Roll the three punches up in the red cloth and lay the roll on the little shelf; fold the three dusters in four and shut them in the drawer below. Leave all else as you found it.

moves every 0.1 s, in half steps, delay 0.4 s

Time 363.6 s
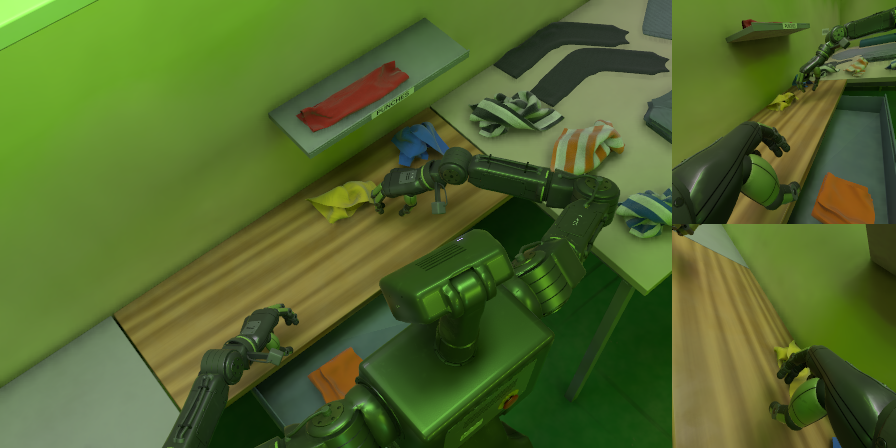C557 R511892518483599504404483520034t515523624i524571625m506571625r490540566l479539560e612844483 L452885434548586519499522402045t515483624i524423625m506423625r490460566l479461559e411837330

L486482513504472477500
L488484514506472478500
L488484514506474478500
L489484515505474475500
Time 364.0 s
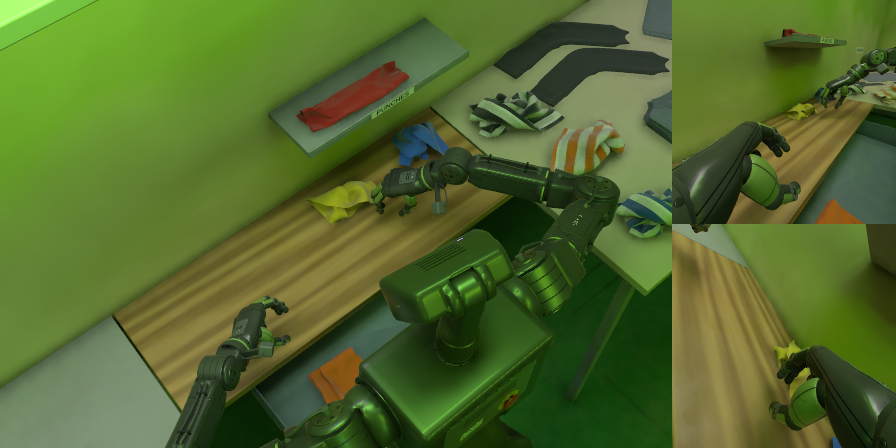C557 R511892518483599504404483521034t515523624i524571625m506571625r490540566l479539560e612844483 L449880438557576532523523406045t515483624i524423625m506423625r490460566l479461559e412836327

L489486515505472475500
L489488515505472475500
L489488515505472475500
L489490515504472477500e531560497
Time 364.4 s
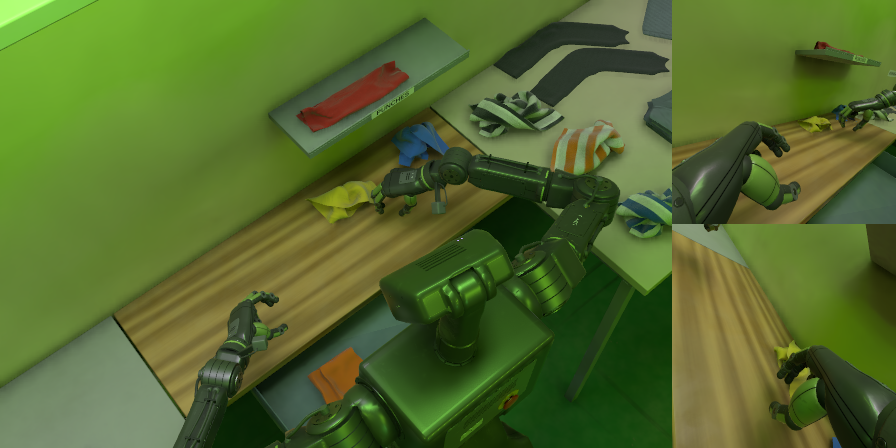C557 R511892518483599504404483521034t515523624i524571625m506571625r490540566l479539560e612844484 L447876442561564547545521413045t515483624i524423625m506423625r490460566l479461559e413839325

L492492514504470477500e535562499
L494494515504472477500e542568503
L495496513504474477500e544568504
L494498510504478481500e542560507
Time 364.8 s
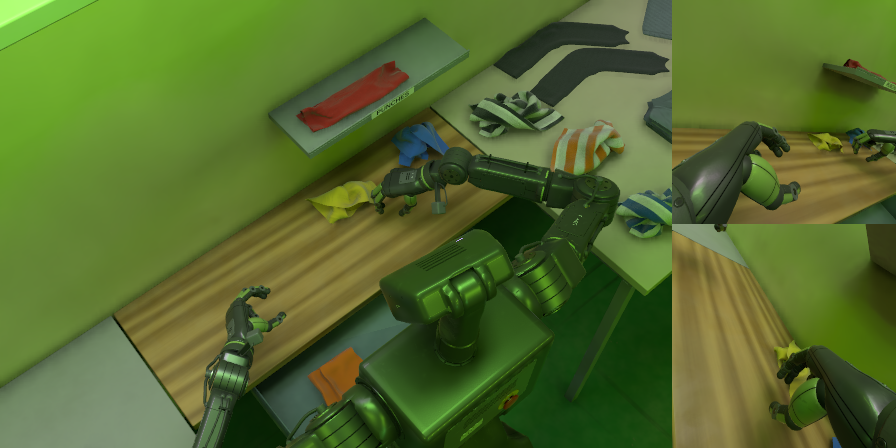C557 R511892518483599504404483521034t515523624i524571625m506571625r490540566l479539560e612844484 L444874446560552561565513425045t515483624i524423625m506423625r490460566l479461559e419851324

L498498508503482486500e535546508
L500498504503488490500e527532506
L501498503501494494500
hold
